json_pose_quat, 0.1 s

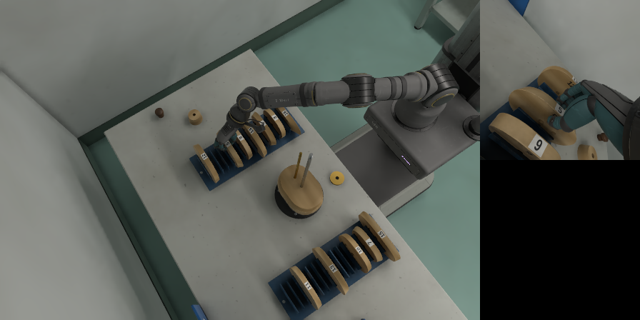R 633 -266 104, 0 0 -100, 100 -1 0, 17, tips 13 23 104, 18 52 105, 3 54 105. Base. Camera 816 231 1302, -15 -33 -93, -84 54 -6
{"arm": {"position": [0.633, -0.266, 0.104], "rotation": [0.000, -0.709, -0.705, 0.001], "gripper": 0.017, "thumb": [0.013, 0.023, 0.104], "index": [0.018, 0.052, 0.105], "middle": [0.003, 0.054, 0.105]}, "base": [0.000, 0.000, 0.000]}

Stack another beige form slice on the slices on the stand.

{"arm": {"position": [0.633, -0.266, 0.103], "gripper": 0.015, "thumb": [0.013, 0.021, 0.104], "index": [0.018, 0.050, 0.105], "middle": [0.003, 0.050, 0.105]}}
